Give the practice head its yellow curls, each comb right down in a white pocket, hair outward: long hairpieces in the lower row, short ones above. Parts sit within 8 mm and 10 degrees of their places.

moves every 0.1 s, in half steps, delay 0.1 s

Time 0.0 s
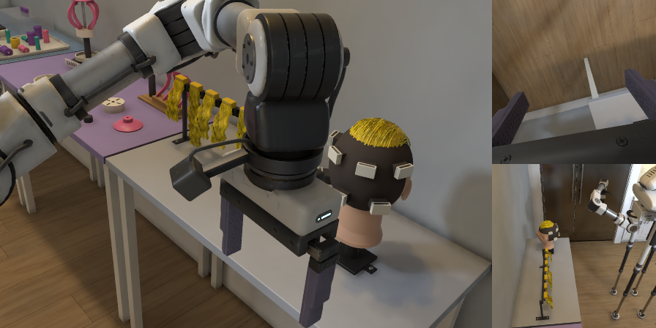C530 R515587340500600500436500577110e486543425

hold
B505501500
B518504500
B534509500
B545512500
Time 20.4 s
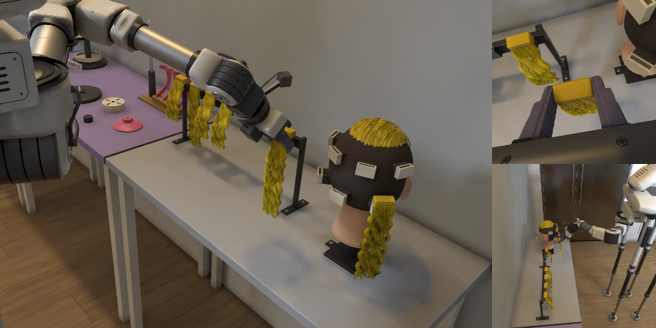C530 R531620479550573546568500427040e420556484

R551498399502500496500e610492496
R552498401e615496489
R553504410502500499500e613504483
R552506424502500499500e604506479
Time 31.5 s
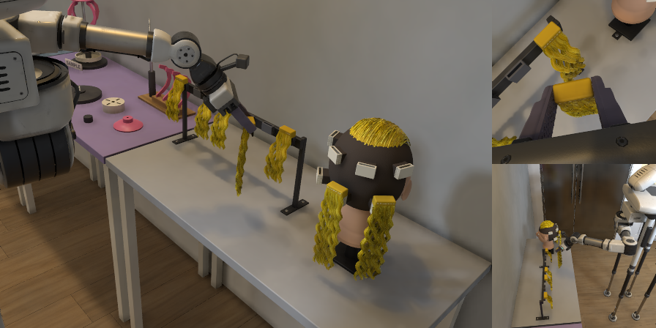C530 R515621501565575508511500401039e389565476

R572498410501518495500
R573498412500518493500
R570498418499518494500
R564500428500516496500
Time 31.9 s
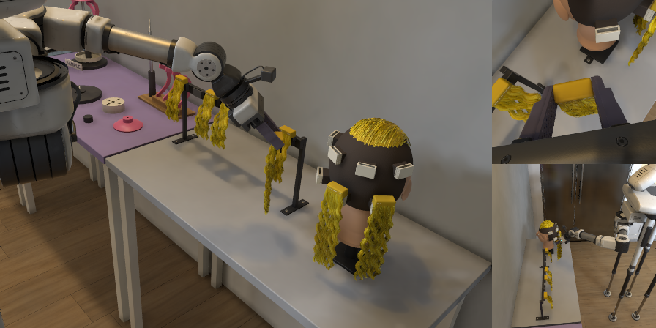C530 R530621482569573499498501400039e401564481

R551500448500512496500
R537502468
R518502487
R507500496500502500500
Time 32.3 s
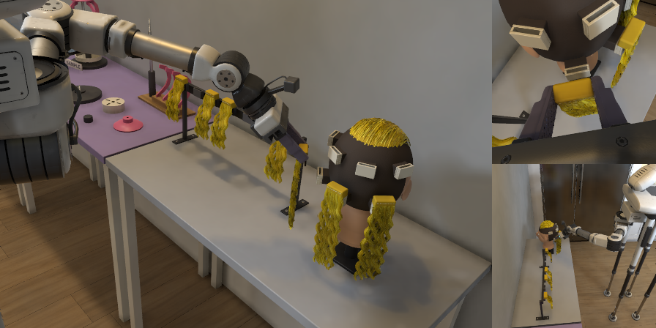C530 R542621471570571492489500401039e412564485

hold
R500500500500500500500
hold
hold
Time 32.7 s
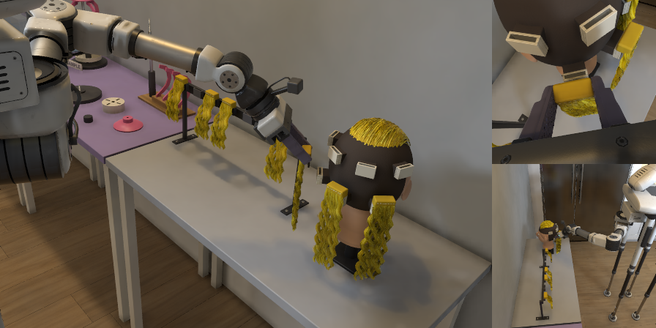C530 R543621470570571492488500401039e413565485

R513500499
R526502496
R529506494
R523508495
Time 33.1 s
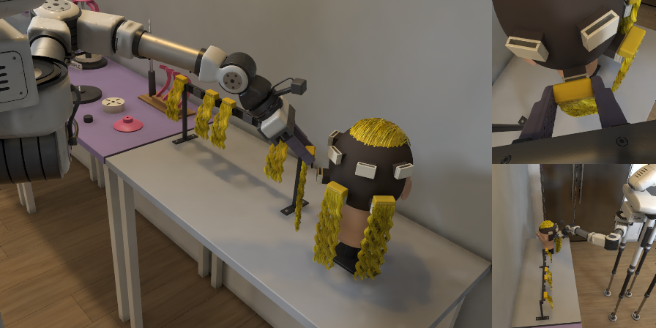C530 R545621470570571492488500401039e415565486

R515504498
R509502499
R503504501
R500508500
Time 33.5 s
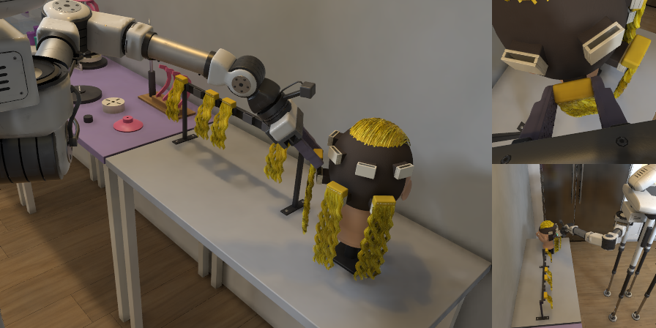C530 R549622469570571492488500401039e419565486

R500512500
R500514500
R500518500
R498522501
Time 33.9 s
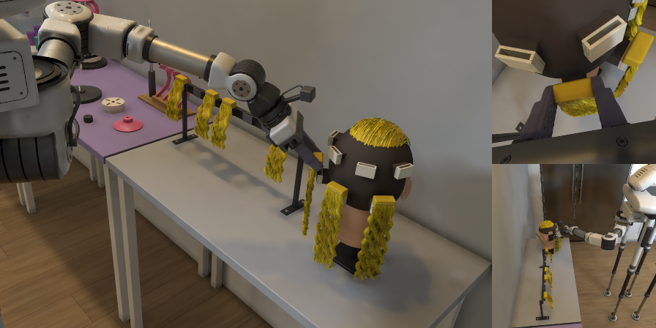C530 R549625469570571492488500401039e420566486

R498520501
R498514501
R497508499
hold
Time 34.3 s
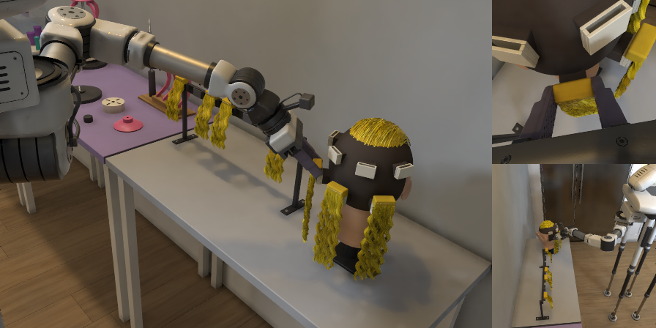C530 R549628469571570492488500401039e420568487

hold
R498502501501500502520
hold
hold
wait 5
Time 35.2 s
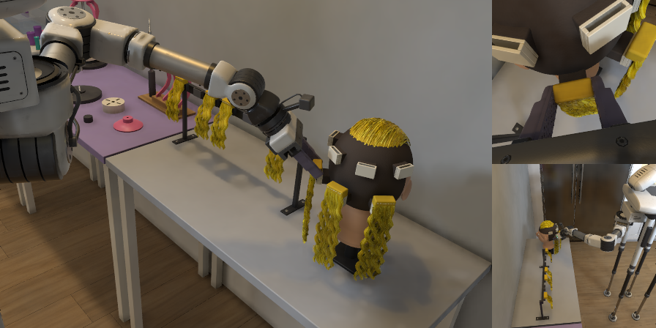C530 R549629469571570492489500401044e420568487

hold
hold
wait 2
R487488501
R474474504
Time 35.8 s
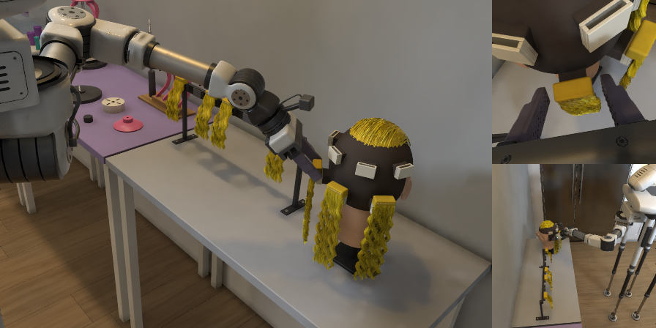C530 R549629469570571492489500401059e420568487

R464464515499494503500
R462466526500486507500
R467472539501476509500
R475482548500468512500
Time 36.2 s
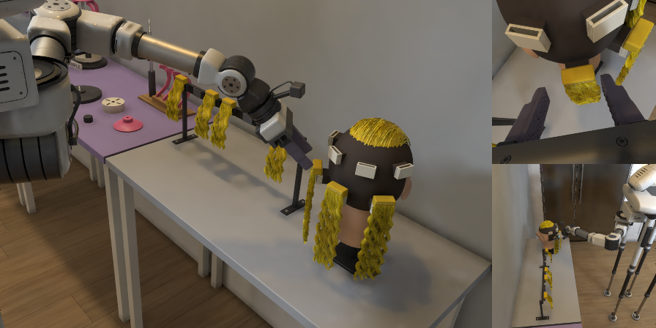C530 R541622473568573497495500400059e412561484

R484486554498464513500
R487490559498464515500
R487492559498464515500e513488499
R486494558498464515500e515500502
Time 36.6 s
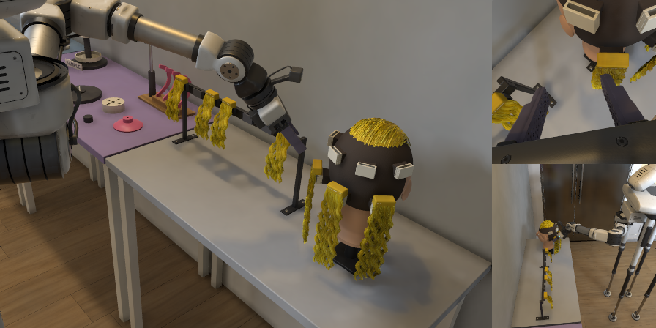C530 R538619483561578511517500402059e414554482

R486494558497462514500
R486494558494462513500e520496502
R486494558494462513500e519512507
R486496558494464513500e525508506
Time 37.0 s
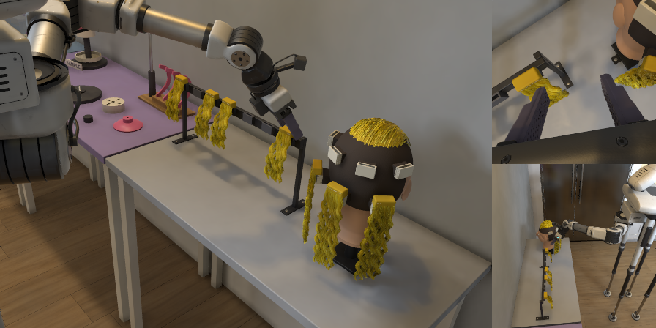C530 R535618495548584523543500410059e417554483

R489498556494466513500
R491500550493470511500
R495508538495478508500
R499514526496486505500
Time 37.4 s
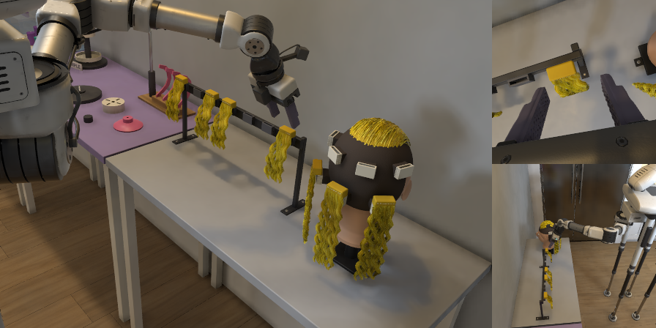C530 R532617507534590528564500423059e422554484

R502510515498492501500
R501504506
hold
hold
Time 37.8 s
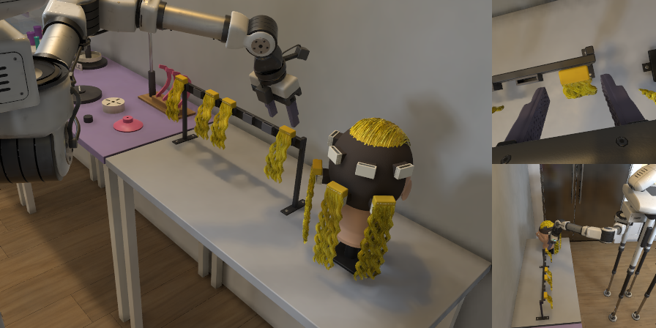C530 R532619511531591529569500428059e425555484

R504512502
R508524505
R512538509
R513546513
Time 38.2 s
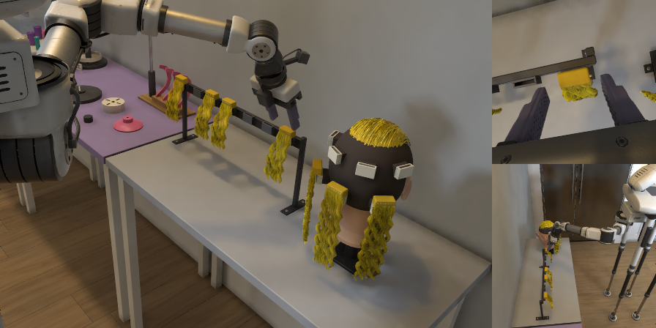C530 R533623511531591529569500428059e426556485

R512542512
R510530508
R506514506
hold
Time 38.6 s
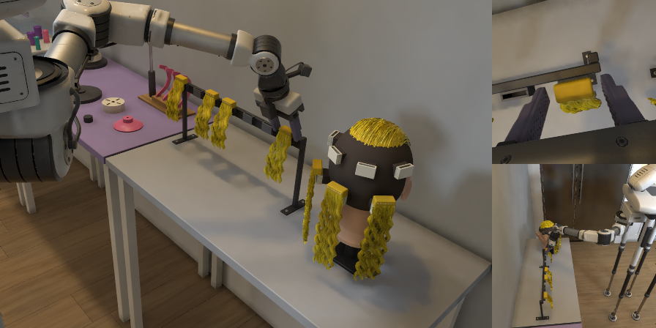C530 R535630514531591529569500428059e429561486

hold
R500500500500500500460
R500500500500500500460
R500500500500500500460
R499500498500500500460
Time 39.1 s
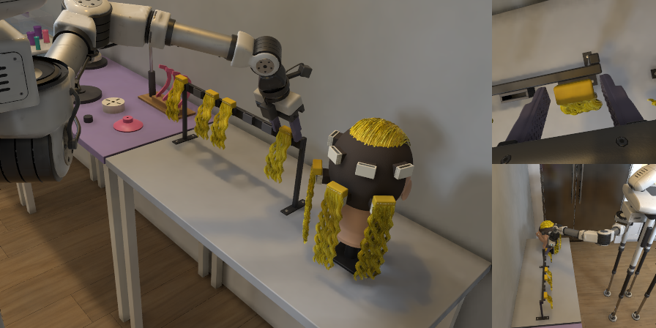C530 R535630514531591529569500428044e429561486

R500500500500500500460
hold
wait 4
R499486498
R499470498
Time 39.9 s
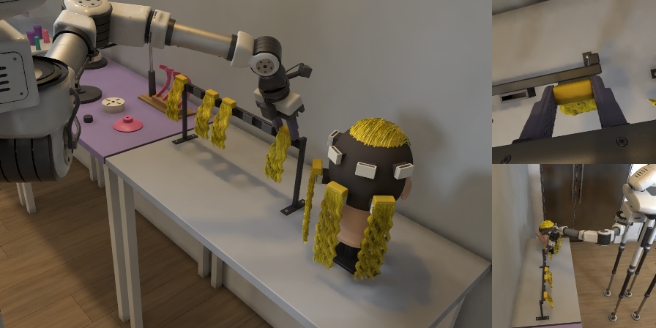C530 R536630514531590529569500428039e429561486

R500458496
R502456487499498503500
R501456467496492505500
R503456442491486508500
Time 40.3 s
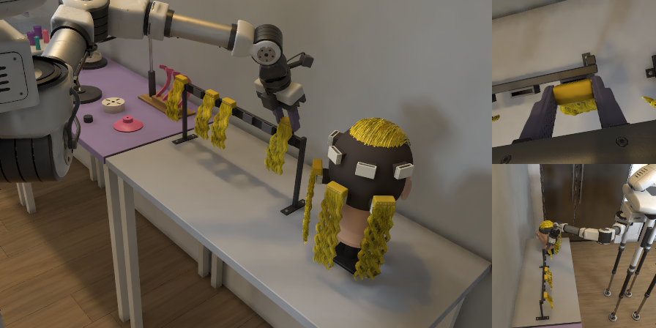C530 R535623513530591529569500428039e429557485

R501454417488480512500e527484495
R504452402487476513500e537492496
R505456396486472511500e546502498
R509458394486472511500e550494493
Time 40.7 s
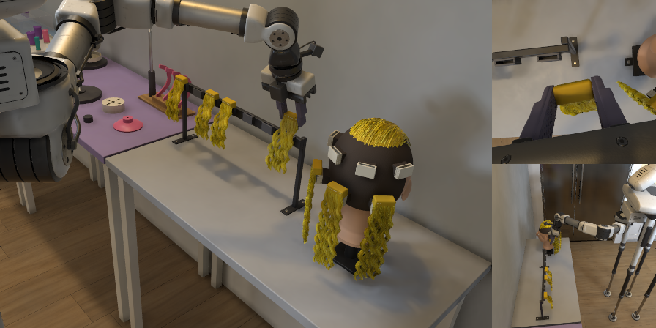C530 R536613497520595526578500438039e434553484

R512460392485472509500e557488489
R518460391485470509500e565500491
R529464394486468508500e574502488
R538470397487466506500
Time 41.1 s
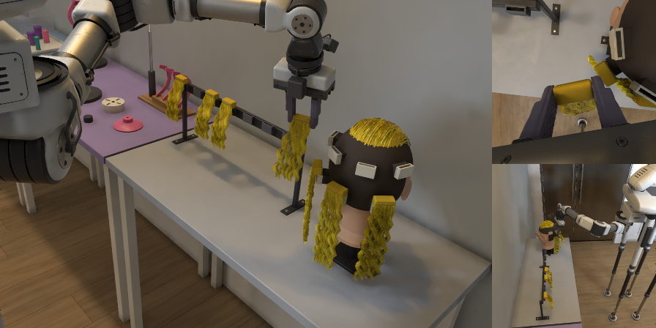C530 R539605475509598519590500456039e445552482

R551476406492464502500
R560480414497462502500
R572488426500462500500
R578494436503462498500
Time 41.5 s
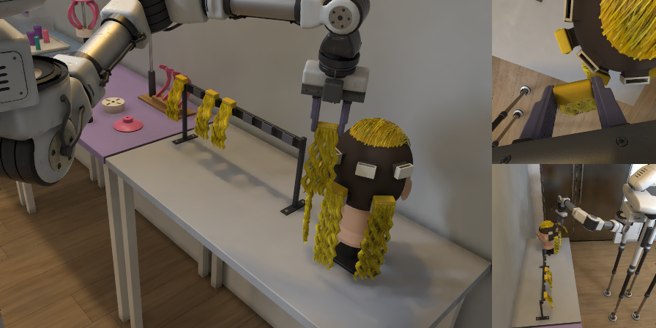C530 R549599455502599514598500480039e463548476

R580500447506462499500
R579502457509462499500
R578504467513462502500
R575508473515464502500
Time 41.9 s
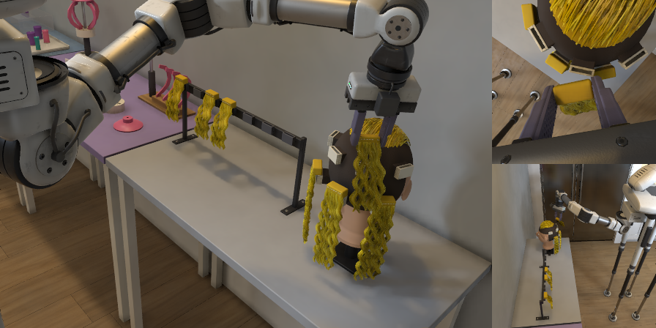C530 R566599444498598518600501508039e483547464

R571512483518466503500
R565514491519468505500
R553514503520470506500
R541514510520474506500
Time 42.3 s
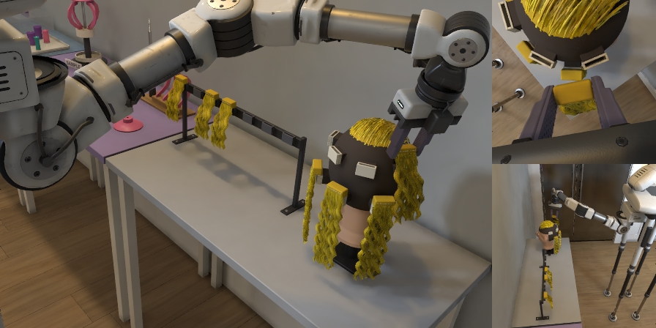C530 R581601440489595528594501533039e500550448

R525514515515482505500
R512510516511490503500
R503506512505494501500
R501502506503498501500
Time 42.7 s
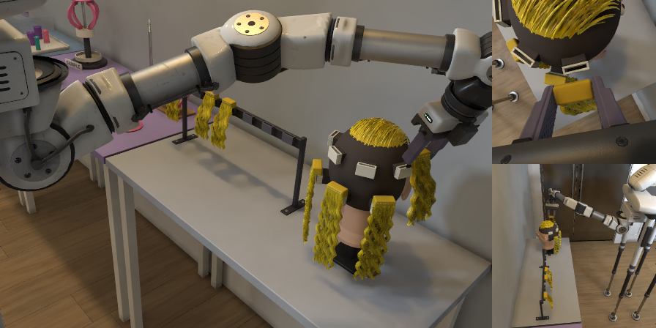C530 R587603442481591536588500547039e509554436

hold
R500500500
R498500501
R496502509
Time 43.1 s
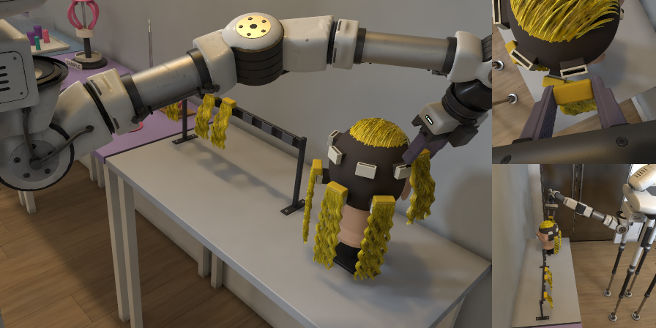C530 R587603443480591537588500547039e510555435

R493504519
R494504520
R497504514
R499506505
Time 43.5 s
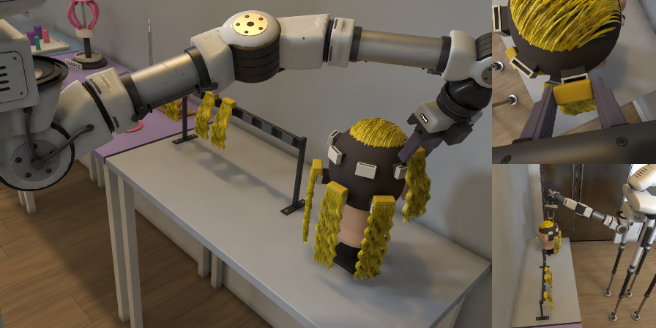C530 R586604446480591537588500547039e508555438

R499510503
R498512501
R500514500
R500518500
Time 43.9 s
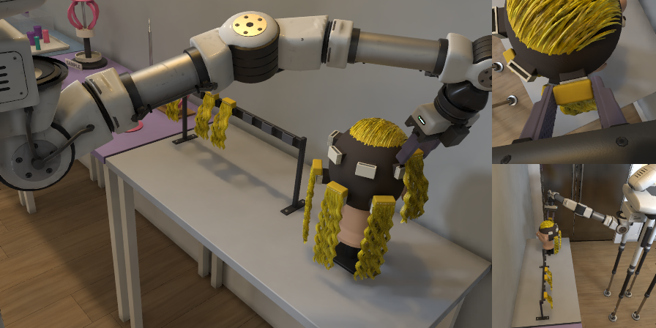C530 R586606447480591537588500547039e508555439

R500522500
R500520500
R500514500
R500508500
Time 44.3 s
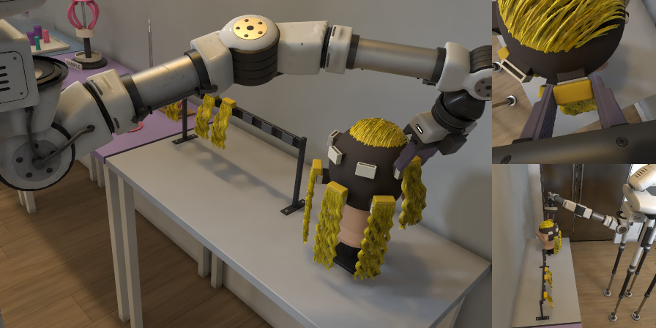C530 R586610447480591537588500547039e508557440

R500504500
hold
hold
R500504500498500501520
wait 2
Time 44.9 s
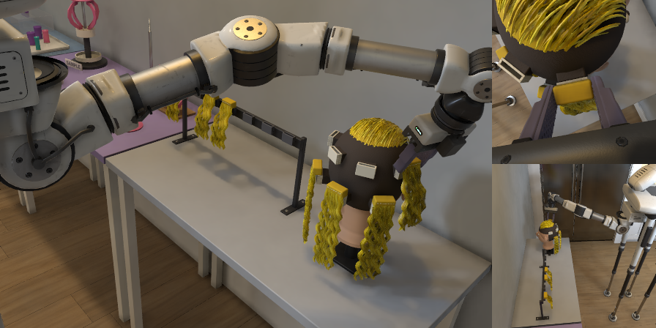C530 R586610447480591537588500547039e508557440

hold
hold
hold
hold
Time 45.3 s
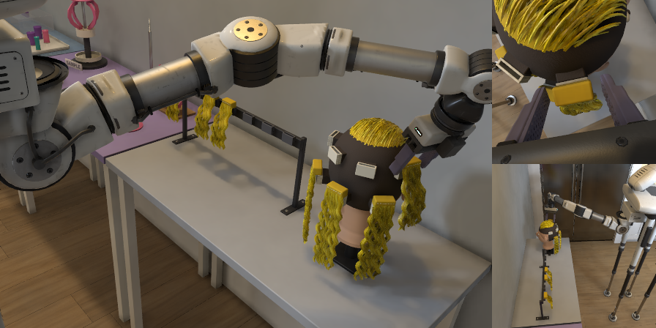C530 R586611447480591537588500547059e508557440

hold
hold
R503484493
R504468491
R496452498500506500500
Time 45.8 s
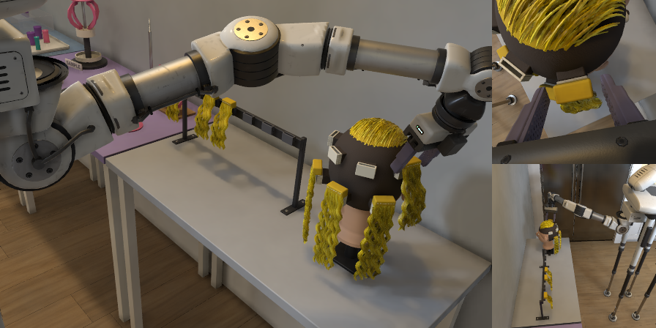C530 R586609446480591537588500547059e509557439

R482446513500512500500
R463442539500518500500
R445444559500524500500
R434452573500528500500
